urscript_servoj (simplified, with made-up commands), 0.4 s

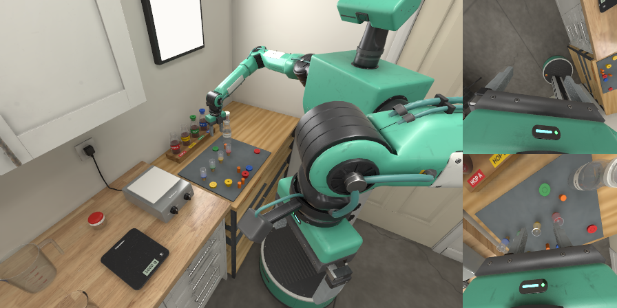R joints 49 82 -73 109 -105 69 -83, 444 -495 194, 0 -1 -100, -93 -38 0, 56. L joints -24 127 29 95 123 -87 21, 541 450 589, 0 0 -100, 0 -100 0, 110. Torso joints 886. Base. Camera 689 583 932, -23 -74 -64, -95 30 -1
right: servoj([0.8489, 1.4286, -1.2817, 1.9067, -1.8239, 1.2013, -1.4455])
right: rq_move(126)
left: servoj([-0.4132, 2.2107, 0.4994, 1.6553, 2.1480, -1.5230, 0.3608])
left: rq_move(0)
set_torso([0.886])
set_base([0.000, 0.000, 0.0000])

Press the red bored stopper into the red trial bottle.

right: servoj([0.8400, 1.3515, -1.3902, 2.0857, -1.9947, 1.1889, -1.0559])
left: servoj([-0.4137, 2.2110, 0.4997, 1.6542, 2.1483, -1.5231, 0.3602])
set_base([0.000, 0.000, -0.0003])
